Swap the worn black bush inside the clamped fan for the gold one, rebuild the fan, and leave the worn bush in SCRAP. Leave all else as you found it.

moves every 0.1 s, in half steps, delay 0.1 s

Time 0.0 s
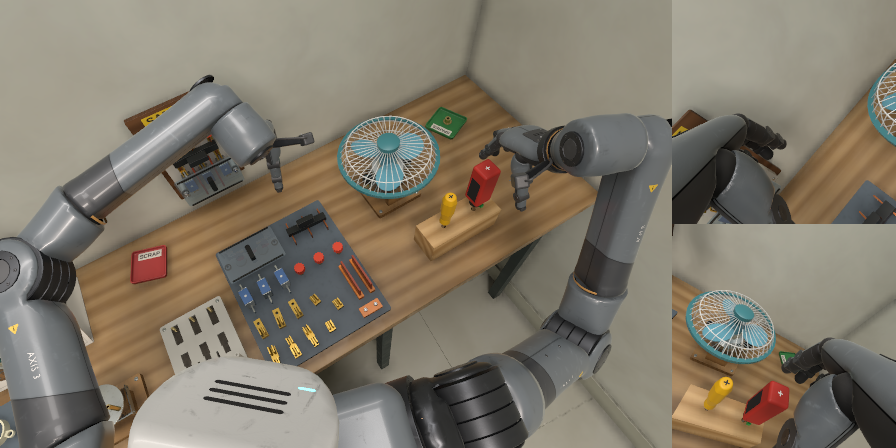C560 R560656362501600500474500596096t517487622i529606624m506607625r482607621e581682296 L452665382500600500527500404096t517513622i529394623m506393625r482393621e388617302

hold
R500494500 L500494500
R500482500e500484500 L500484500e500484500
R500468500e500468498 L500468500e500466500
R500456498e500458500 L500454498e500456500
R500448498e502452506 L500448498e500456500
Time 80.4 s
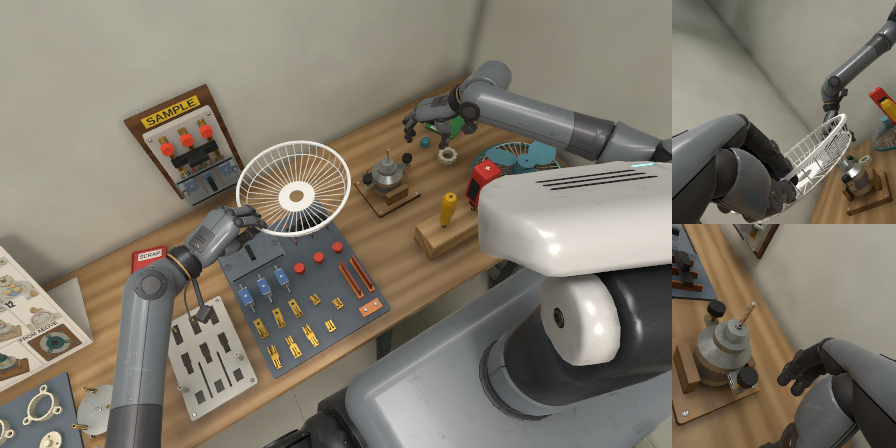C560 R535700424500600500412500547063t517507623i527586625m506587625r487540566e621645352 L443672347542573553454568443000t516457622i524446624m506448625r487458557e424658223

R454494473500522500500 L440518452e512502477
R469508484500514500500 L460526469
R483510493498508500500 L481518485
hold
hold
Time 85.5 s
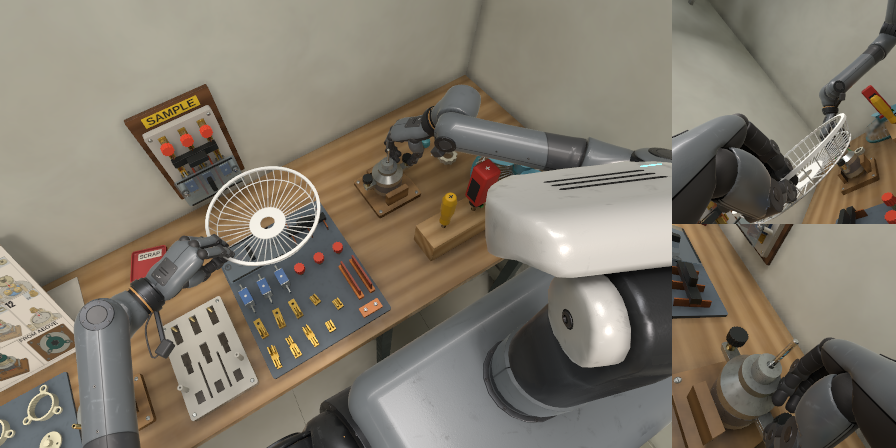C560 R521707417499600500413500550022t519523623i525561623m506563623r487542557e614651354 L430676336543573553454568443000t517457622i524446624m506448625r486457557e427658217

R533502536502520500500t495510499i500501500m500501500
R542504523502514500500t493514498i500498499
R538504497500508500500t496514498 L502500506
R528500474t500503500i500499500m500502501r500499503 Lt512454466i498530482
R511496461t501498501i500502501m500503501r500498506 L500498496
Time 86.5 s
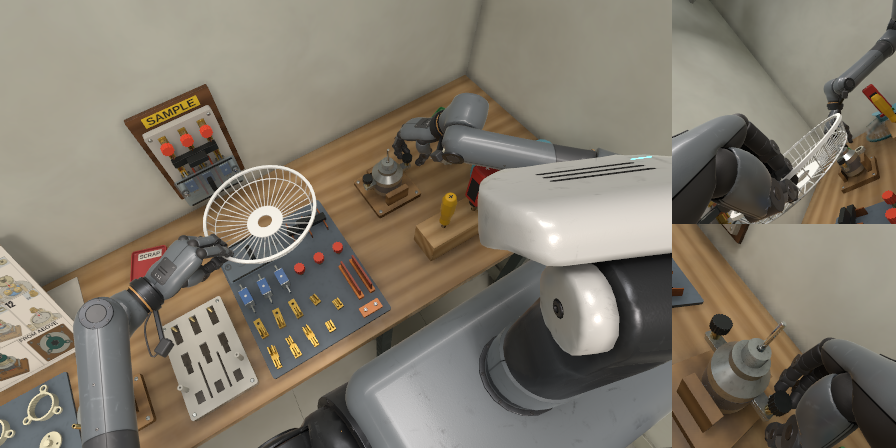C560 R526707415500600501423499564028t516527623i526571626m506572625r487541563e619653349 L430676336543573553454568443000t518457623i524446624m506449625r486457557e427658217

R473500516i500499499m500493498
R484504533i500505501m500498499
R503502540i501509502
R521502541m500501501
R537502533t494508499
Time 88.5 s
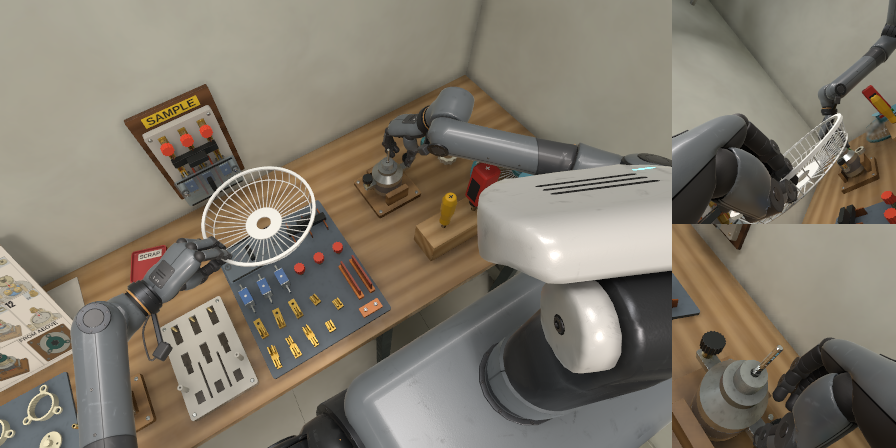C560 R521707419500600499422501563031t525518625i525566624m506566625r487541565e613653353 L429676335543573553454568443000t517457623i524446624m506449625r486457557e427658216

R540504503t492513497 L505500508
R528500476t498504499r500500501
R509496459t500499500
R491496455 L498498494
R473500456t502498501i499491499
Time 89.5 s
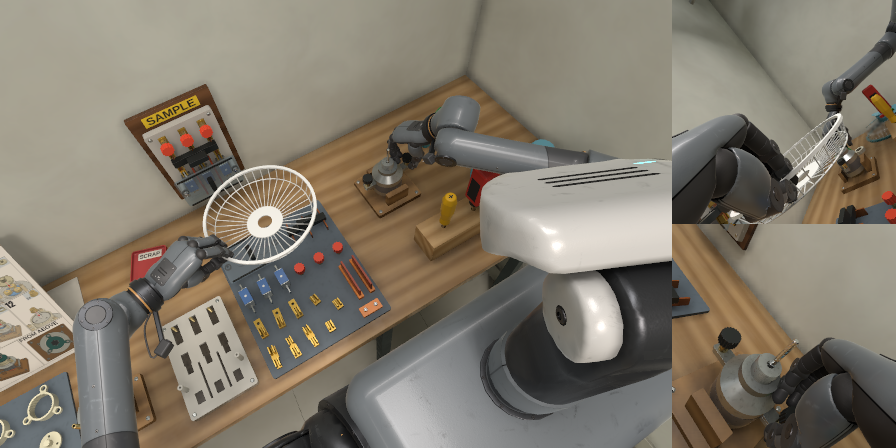C560 R522707415500600500423500563019t517527624i525559622m506567624r487541566e615654351 L430676335543573553454568443000t517457623i524446624m506449625r486457557e427658217

R501502540i501507502
R523502540t498503499i500505500m500501500 Lt510454467i498531480m500528478
R539502533t494508499i500502500m500501501
R548504524t492511498
R540504501t492514497
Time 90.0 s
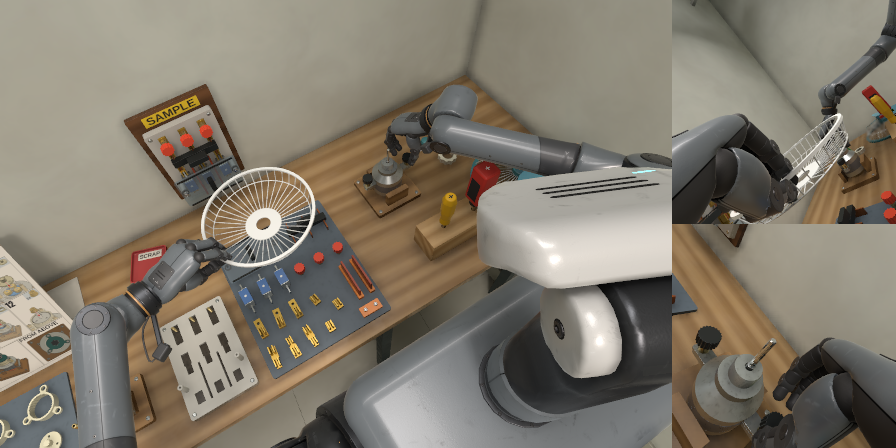C560 R524707421500600499422501563032t521518625i525567624m506566624r487541566e614652353 L429676334543573553454568443000t517457623i524446624m506449625r486457557e427658216

R524502478t498504499
R492496473t500499500
R462496479t502497501
R465498487
R488498497
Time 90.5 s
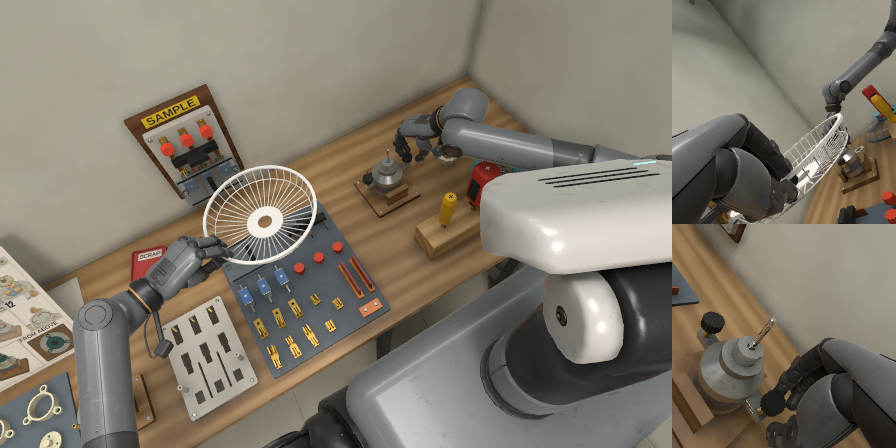C560 R525707418500600500422500563024t516527623i525568625m506567625r487541566e616653351 L430676336543573553454568443000t517457623i524446624m506449625r486457557e427658217

hold
hold
hold
R498500500t501502500
hold
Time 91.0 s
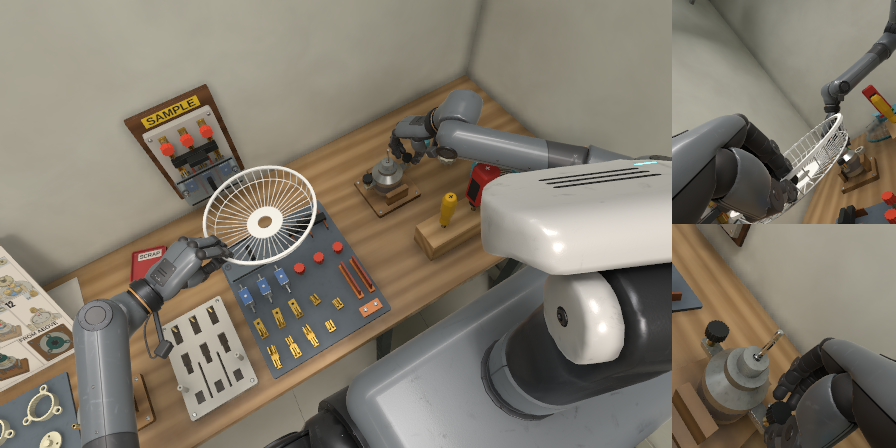C560 R525707418500600500422500563025t516526624i525567625m506567625r487541566e616653351 L430676336543573553454568443000t517457623i524446624m506449625r486457557e427658217

hold
R508500495
R511502487
R504502476
R492502469
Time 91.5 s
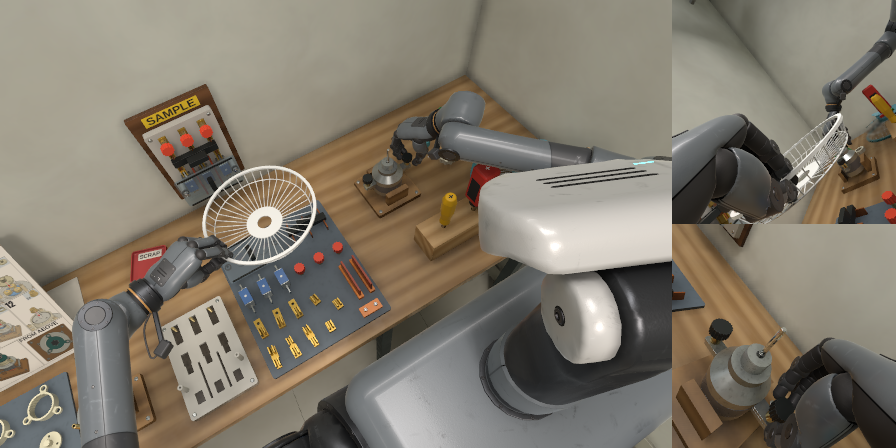C560 R526707416500600500422500563025t517527624i525568625m506568625r487541566e618652350 L429676336543573553454568443000t517457623i524446624m506449625r486457557e427658217

R478502480t500499500
R470502500m500493498
R473502520m500494498 Lt510455468
R482504531i500506502m500498499
R501502538m500501500
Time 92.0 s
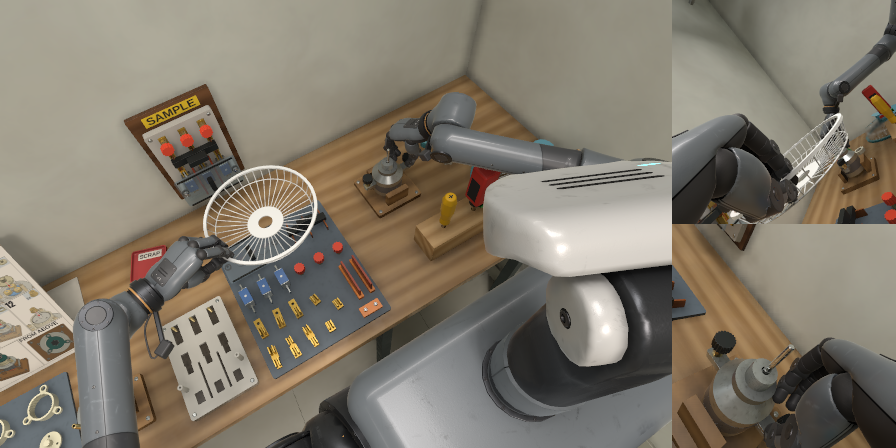C560 R521707417500600500422500563023t518525624i525564624m506566624r487541566e614654352 L430676336543573553454568443000t517457623i524446624m506449625r486457557e427658217

R521500541t498504499
R539502533t494509499i500500499
R548502522t492513498
R540502501t493515498i500499500
R528502476t499504499 L500500502
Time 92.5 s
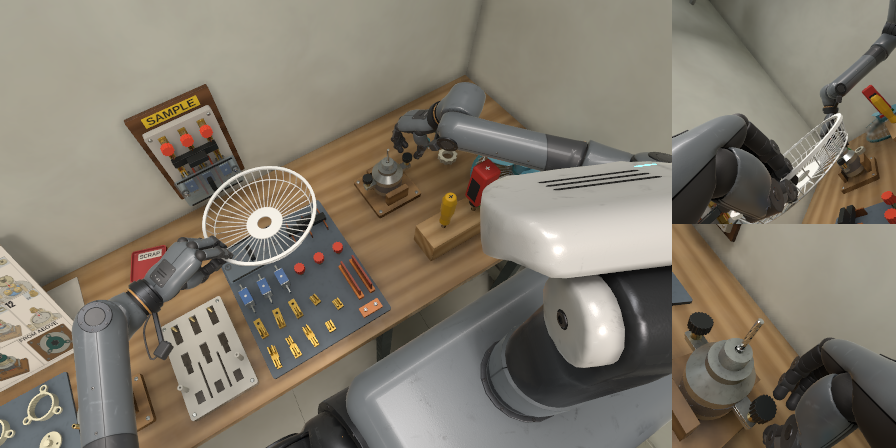C560 R528707422500600500422500563023t516527624i525567624m506567624r487541566e615652352 L430676336543573553454568443000t517457623i524446624m506449625r486457557e427658216

R509498459t501499500e527490484
R493496454t502497500
R475500456i499491498 L500498496
R467502466i499485497
R458502477t500499501i499484497
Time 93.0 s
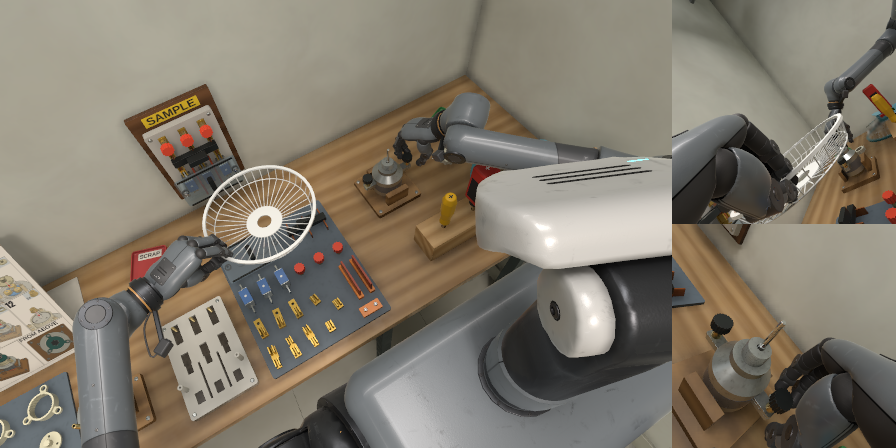C560 R527707416500600501423500564029t517527623i526575626m506572625r487541566e620651349 L429676336543573553454568443000t517457623i524446624m506449625r486457557e427658217

R460502497m500491498
R471500520i500500501m500492498
R484502533i500506502m500498500
R503502540i501508502
R521500541t498504499m500502501
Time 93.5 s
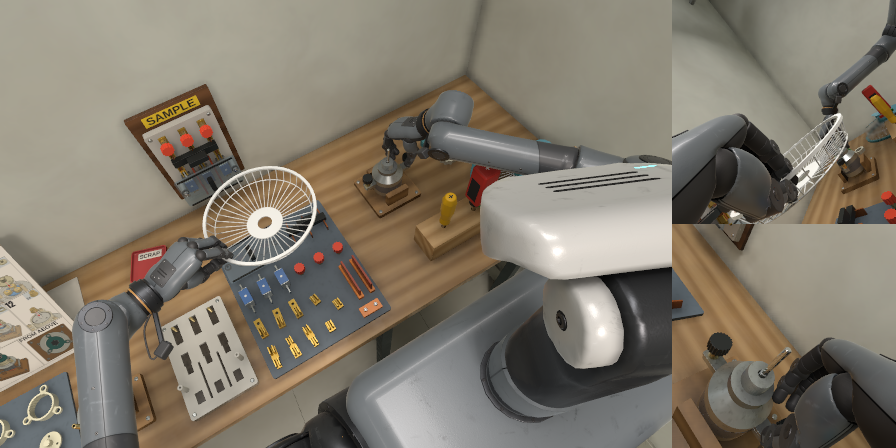C560 R520707418500600499422500563027t520521625i525564624m506565624r487541566e613654353 L430676335543573553454568443000t517457623i524446624m506449625r486457557e427658217

R539502533t494508498i500502500
R544502523t492512498m500501500
R516504495t494514497 L503500508
R488500469t499504499
R484498471t501499500
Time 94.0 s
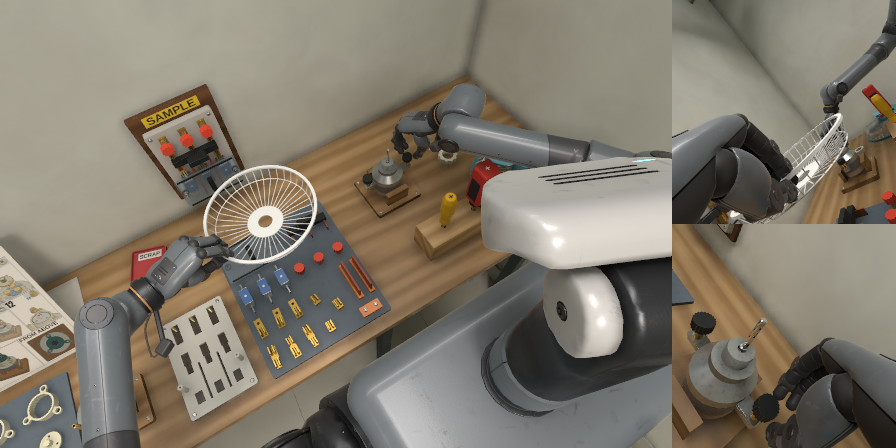C560 R526708421500600499422500563021t515529623i525567624m506567625r487541566e616651352 L430676336543573553454568443000t517457623i524446624m506449625r486457557e427658217

R491496487 Lt509455469i497532479
Rt503499501
hold
hold
Rt501501500
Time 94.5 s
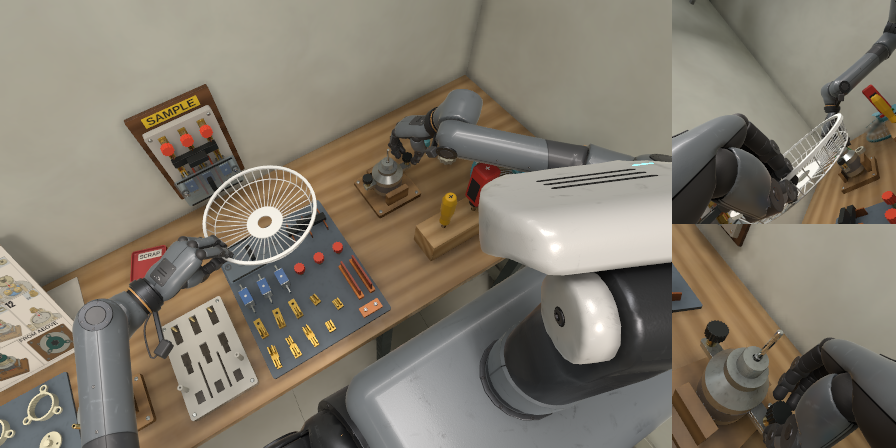C560 R525707418500600500422500563025t517525624i525567624m506567625r487541566e616652352 L430676336543573553454568443000t517458623i524446624m506449625r486457557e427658217

hold
Rt500502500
R504500498
R509500491
R509500481
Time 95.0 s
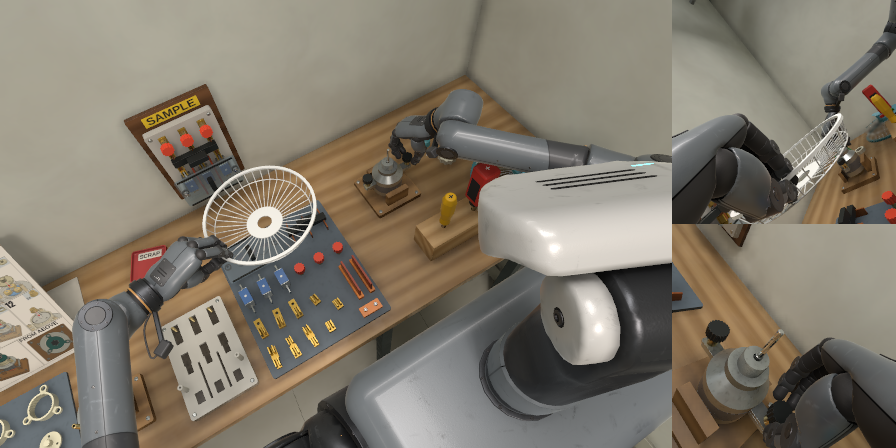C560 R525707418500600500422500563024t517527624i525567624m506567625r487541566e617652351 L430676336543573553454568443000t517458623i524446624m506449625r486457557e427658217

R498500470
R484502473500500500500t499500500
R471502490i500499500m500494498
R471500512m500493498
R476502526
